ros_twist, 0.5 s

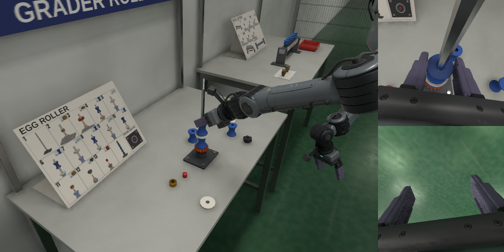R 85 63 640, -40 -8 -91, 69 -69 -24, 94. L 605 301 919, 72 -32 -62, -41 -91 0, 42. Base. Camera 337 1112 1450, 31 -78 -55, -93 -37 0

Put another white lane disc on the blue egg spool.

right_twist: {linear: {x: 0.000, y: 0.000, z: 0.000}, angular: {x: 0.00, y: 0.00, z: 0.00}}
right_gripper: {position: 0.094}
left_twist: {linear: {x: -0.002, y: 0.001, z: 0.003}, angular: {x: 0.00, y: 0.00, z: 0.00}}
left_gripper: {position: 0.059}
cmd_vel: {linear: {x: 0.000, y: 0.000}, angular: {z: 0.000}}
